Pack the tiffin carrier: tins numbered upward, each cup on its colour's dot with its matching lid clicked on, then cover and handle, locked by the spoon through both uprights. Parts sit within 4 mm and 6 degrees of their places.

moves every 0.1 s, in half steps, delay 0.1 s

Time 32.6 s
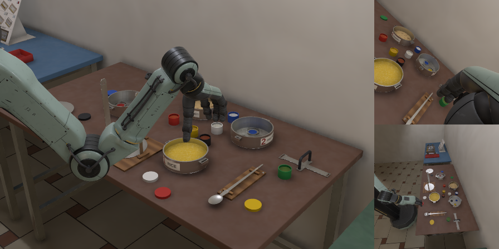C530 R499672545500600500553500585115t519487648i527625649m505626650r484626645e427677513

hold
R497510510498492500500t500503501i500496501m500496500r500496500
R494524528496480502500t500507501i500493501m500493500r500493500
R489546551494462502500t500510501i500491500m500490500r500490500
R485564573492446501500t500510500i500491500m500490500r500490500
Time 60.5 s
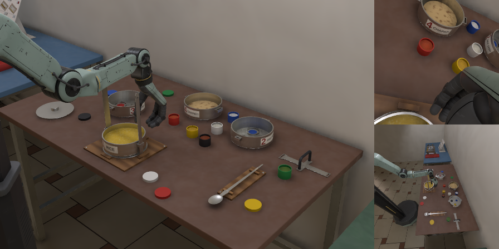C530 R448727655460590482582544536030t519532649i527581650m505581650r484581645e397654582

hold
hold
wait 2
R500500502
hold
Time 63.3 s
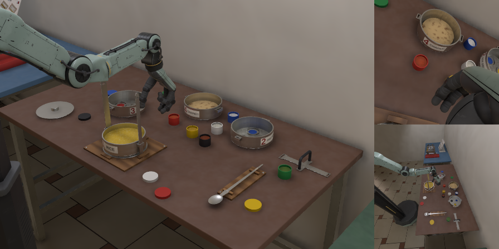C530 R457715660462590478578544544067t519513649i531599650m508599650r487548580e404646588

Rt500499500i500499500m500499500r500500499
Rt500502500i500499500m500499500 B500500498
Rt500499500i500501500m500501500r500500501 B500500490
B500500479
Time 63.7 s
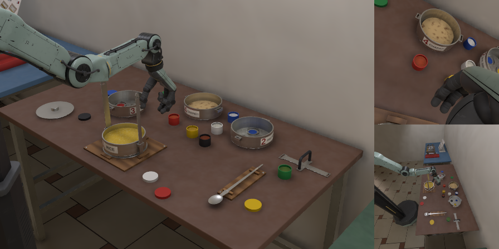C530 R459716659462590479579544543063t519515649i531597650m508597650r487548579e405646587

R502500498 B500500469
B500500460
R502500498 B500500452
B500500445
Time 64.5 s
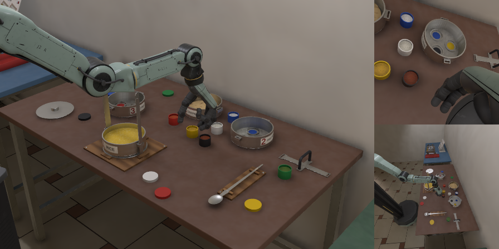C530 R500715621457590491588544517064t519515649i531597650m508598650r487548580e427646569

B499500443
B499500448
B499500456
R498500502 B499500464
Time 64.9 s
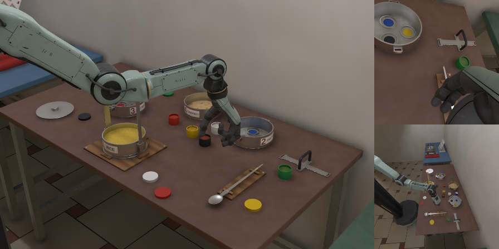C530 R517716595456590499590544502064t519515649i531597650m508598650r487548580e435646558

B499500473
B499500483
R498498504 B500500493
B506500499
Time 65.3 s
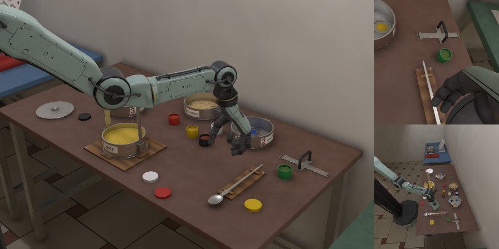C530 R520715588456590501590544498064t519515649i531597650m508598650r487548580e437646553

B514500500
B524500502
B533500504
B541500505
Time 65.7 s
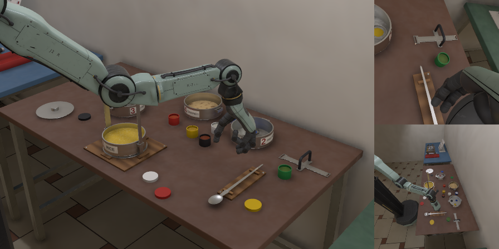C530 R527715593456590502590544496064t519515649i531597650m508598650r487548580e443646560

B548501504
B553501503
B557501500
B558501498
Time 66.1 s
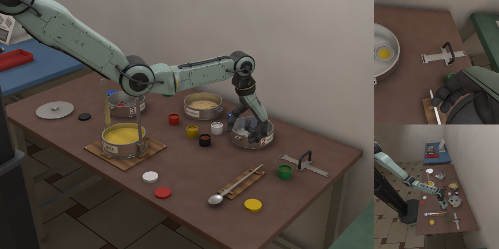C530 R540715612456590502590544495064t519515649i531597650m508598650r487548580e457646579

B558501497
B557501497
B555501496
B550501496
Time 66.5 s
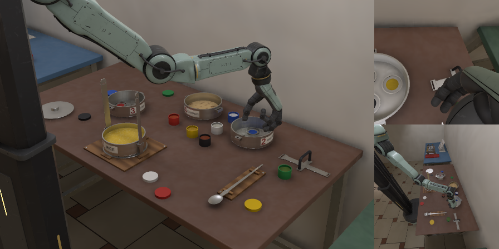C530 R557715633456590503590544494064t519515649i531597650m508598650r487548580e471646599

R500500500 B543501495
B535501496
B526501496
B517501496
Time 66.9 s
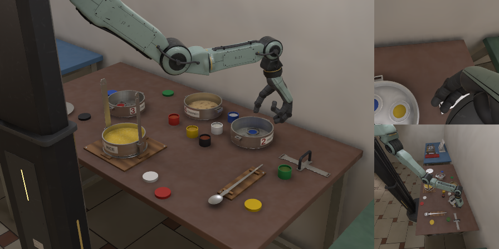C530 R565716643456590503589544494064t519515649i531597650m508598650r487548580e481646611

B508501497
hold
hold
R488498503 B500500500
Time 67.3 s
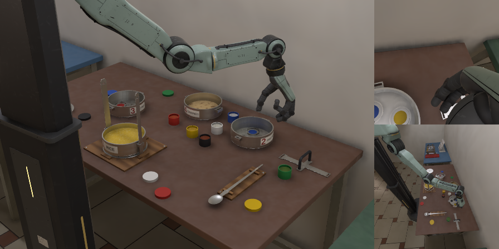C530 R566715644456590503590544493064t519515649i531597650m508598650r487548580e482646613

R475500510500498498500
R451502519500494496500
R430500526500492496500
R414498531502490496500
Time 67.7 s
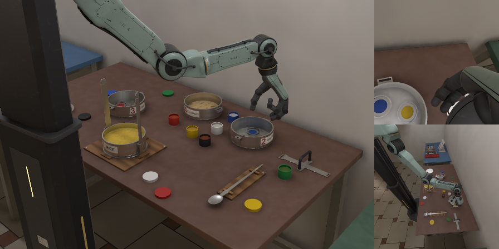C530 R554715648459591502591541498064t519515649i531597650m508598650r487548580e472655612

R404496536502488494500
R393498537502488494500
R383500543502488494500
R375500546502486494500
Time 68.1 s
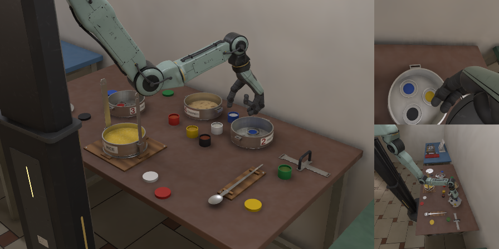C530 R534715656465594500593535505064t519515649i531597650m508598650r487548580e451667610

R371500548502484494500
R371498548502486494500
R371498548502486494500
R371500548502486494500
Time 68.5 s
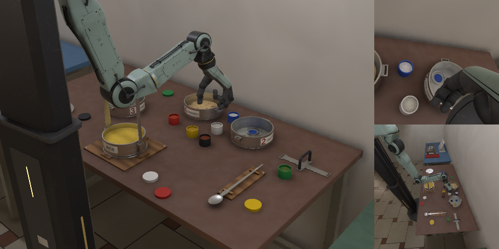C530 R502714667472596498595527518064t519515649i531597650m508598650r487548580e430674605

R371500548504486494500
R373498546504484494500
R377498544502486494500
R381500543502486494500
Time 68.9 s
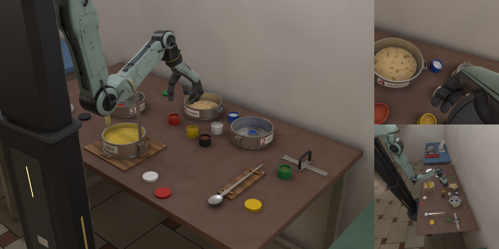C530 R478714676479598497594521527064t519515649i531597650m508598650r487548580e417676597

R385500543502486496500
R387500543502488496500
R387500541502488494500
R387500541504486494500
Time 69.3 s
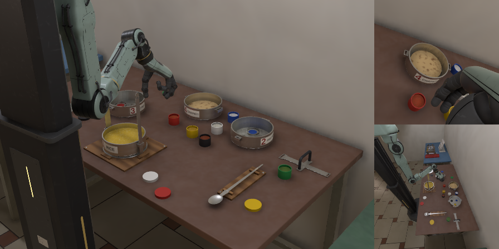C530 R451713686486599497592514537064t519515649i531597650m508598650r487548580e413677593

R387498541504486496500
R387498541502488496500
R387500543502488494500
R383500545502486494500
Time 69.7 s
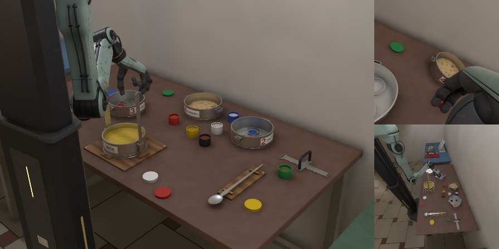C530 R426713695492600498588508546064t519515649i531597650m508598650r487548580e412677595

R379498545502486494500
R375502544502486494500
R373512546502486494500
R381538543502492496500
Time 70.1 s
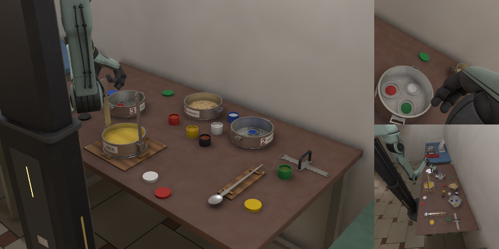C530 R399715705498600499584502554064t519515649i531597650m508598650r487548580e407676605

R395566538500500498500
R418586527500508500500
R439594518502512502500
R457582513502510502500
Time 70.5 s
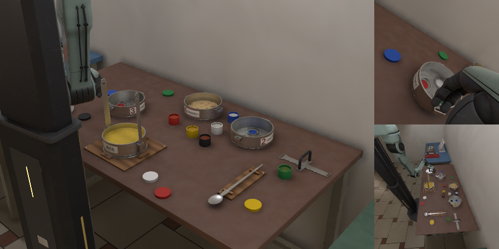C530 R384732710500600499587501550064t519515649i531597650m508598650r487548580e399673615

R471558508500506502500
R484532505500504502500
hold
hold
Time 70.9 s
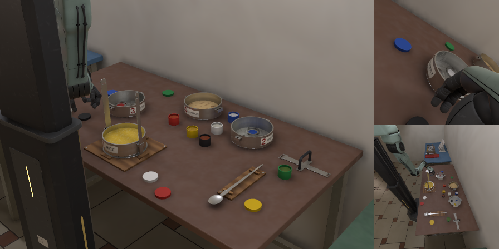C530 R380740711500600499588501547064t519515649i531597650m508598650r487548580e396671619

hold
R496522502t500501500i500499500m500499500
R492544503t500503500r500500499
R494544504t500507500i500497500m500497500r500500497
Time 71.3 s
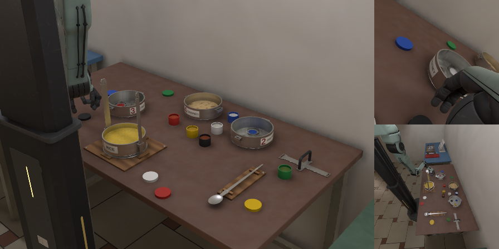C530 R379745712499600499588501547062t519516649i531597650m508597650r487548580e395671620

R496534502502500500500t500501500i500499500m500499500r500500499
R498528500t500498500r500500501
R500522500i500501500
R500514500
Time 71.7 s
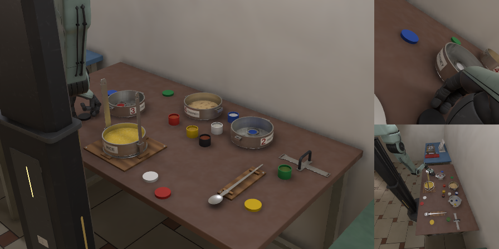C530 R378750712499600500588500547059t519517649i530595650m508596649r487548580e394670622

hold
hold
R500510498t501498500i501502500
R500506498t501501500i501499500m500499501
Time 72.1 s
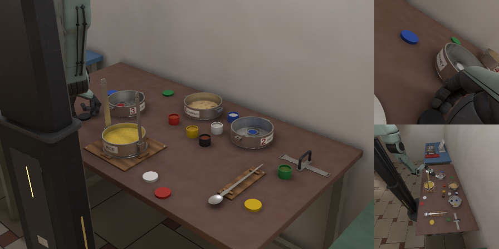C530 R378750712499600501588500547059t519517649i531595650m508596649r487548580e394670622

Rt500505500i500495500m500496500
Rt500505500i500495500
Ri500495500m500495500
Rt500504500i500495500m500496500
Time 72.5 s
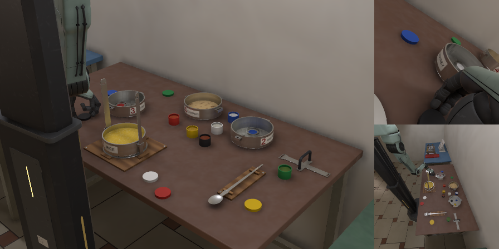C530 R378750712499600500588501547053t519520649i531592650m508592649r487548580e394670622

Rt500504500m500496500
Rt501500500i500495500m500501500
Ri500495500
Ri500495500
Rt500504500i499499500m500498500
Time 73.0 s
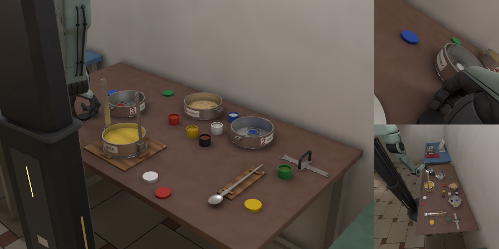C530 R378750712499600501588500547052t519519649i531589650m508591650r487548580e395670622

Rt500509499i499497499m500496499r500500497
Rt501511498i499496499m500495499r500500496
hold
Rt501509499i500495499r500500497
Rr500500497
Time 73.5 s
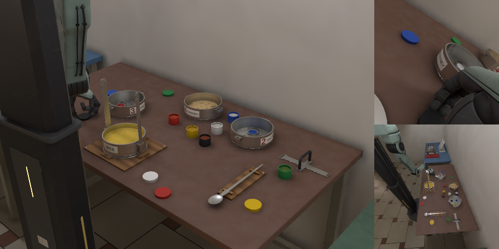C530 R378750712499600501588500547048t519522648i531589650m508590649r487548576e394670622

Rr500500497
Rt500508499r500501497
R502502498r500501497
R504486498
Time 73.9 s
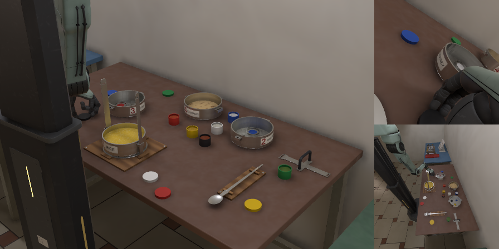C530 R378750712499600500588501547048t520522648i531589650m508590649r487549572e395670622

R508464497r500501497
R531446490500498500500
R557442480500496500500
R576436475r500502499
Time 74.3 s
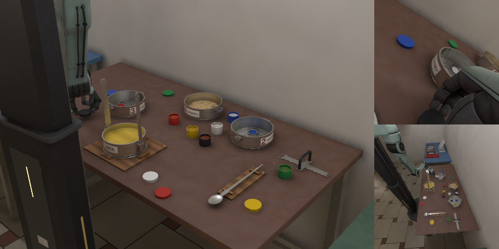C530 R385740710499600500588501548048t519522648i531589650m508590649r487550568e400673615

R588432471498498500500
R598434470
R606436467
R612442465500504498500
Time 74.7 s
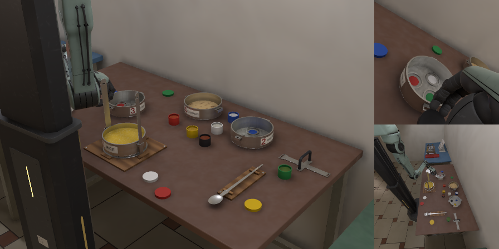C530 R403727705498600500587502549048t519522648i531589650m508590649r487552568e408676603

R617450463500506498500
R619452463500506498500
R619454463500506498500
R621458463498508498500
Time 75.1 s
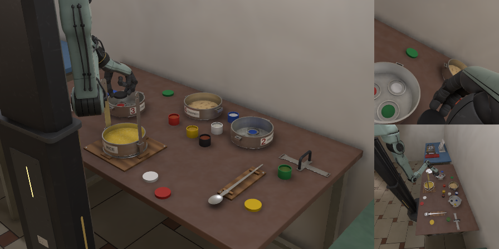C530 R431714696498600500589502546048t519522648i531589650m508590649r487552568e412677594

R618466465498508498500
R609488461500498498500
R595516454500488496500
R587530447500482496500
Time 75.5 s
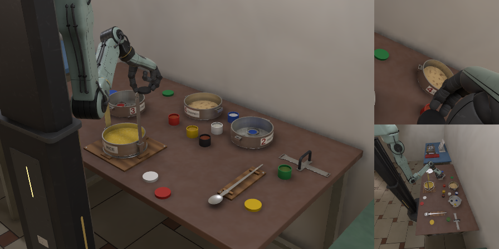C530 R455711687498600500588502547048t519522648i531589650m508590649r487552568e412677588

R579532447500480498500
R573532448500480498500
R573532450500480496500
R573532450500480496500
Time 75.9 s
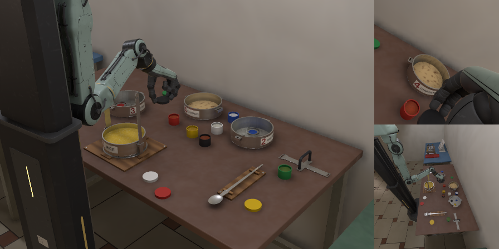C530 R472718676498600499579502561048t519522648i531589650m508590649r487552568e408676582

R571530450500480498500
R571530450500478498500
R571532450500478498500
R573532448500480498500
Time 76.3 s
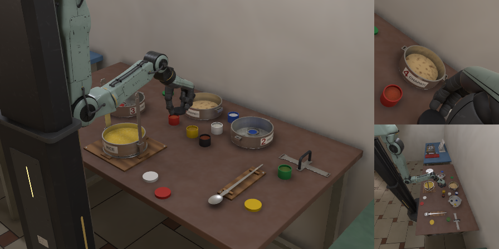C530 R486724667498600499569502572048t519522648i531589650m508590649r487552568e406677585

R577532447500478498500
R580534445500476500500
R565528456500482500500
R544518471498488498500
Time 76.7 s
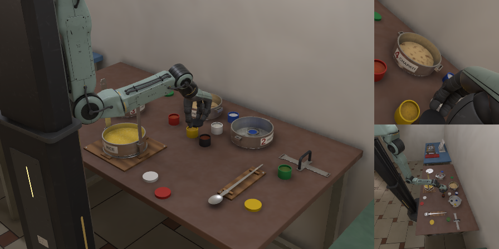C530 R503732655498600500556501583048t519522648i531589650m508590649r487552568e414677591

R521508485
R504502496
hold
hold
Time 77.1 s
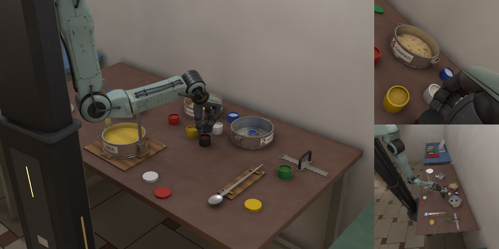C530 R507733652499600499553501585048t519522648i531589650m508590649r487552568e416677592

R500522500
R498542502
R498542502
R500532500
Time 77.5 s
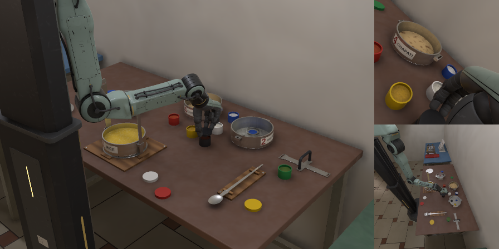C530 R506740652499600499553501585048t519522648i531589650m508590649r487552568e416677592

R500528500
R500524500
R498514500
hold
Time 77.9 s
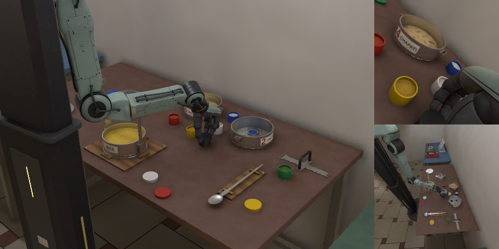C530 R506744653500600499553501585049t519521648i531588649m508589649r487552568e416677592

hold
Rt501513499i499494500m500495500r500499500
R498512498t502525496i498488499m500490498r500499502
Rt503538490i498482496m500484495r500499501
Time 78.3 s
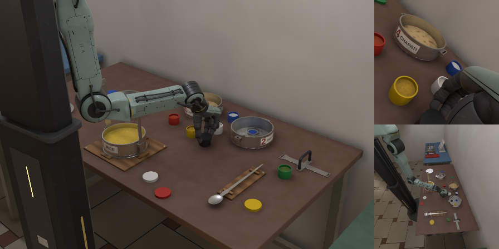C530 R506744653500600499553501585048t519521648i531588650m508589649r487551568e416677592

Rt503538490i498481496m500483495
R498518500t503539489i498480495m499482495r500501499
R498522500
R498526498
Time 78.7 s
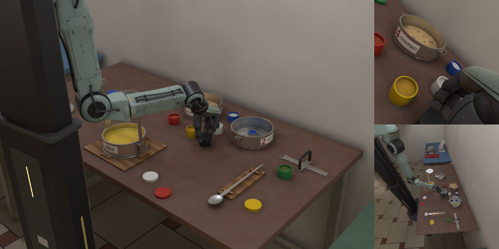C530 R506744653500600499553501585047t519522649i532587650m507588649r487552568e416677592

R500528498
R500528498
hold
hold
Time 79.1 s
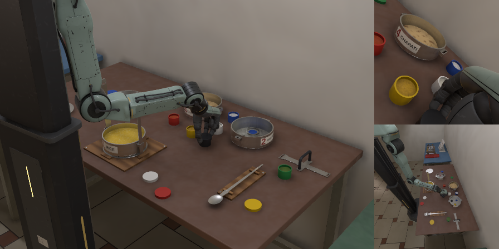C530 R506744653500600499553501585047t520521649i532586649m507588649r487552568e417677592

R498512498t502533492i498485497m500486497r500500499
R498494496t501527494i498489498m501490498
R498482498t501522496i498491499m501491498
R500472498t501518497i498492499m500492498
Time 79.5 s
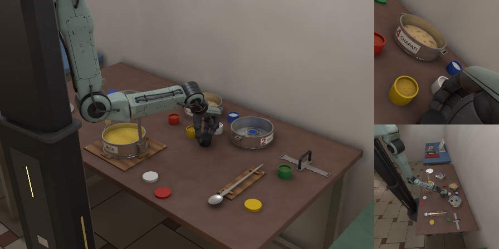C530 R506743653499600499553501585047t519521649i531587650m508589650r487552567e416677592

R500478500t502516497i499493498m500493498
Rt502514498i499493499
Rm500494499
R500500500t501512498i499493499
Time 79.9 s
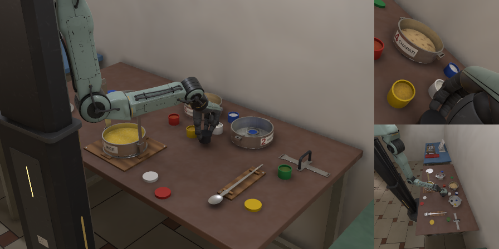C530 R506740652499600499553501585048t520521649i531588650m508589650r487552567e416677592

Ri499494499
Rt501511499
R504496500500496500500m500494498
R516484507500488500500
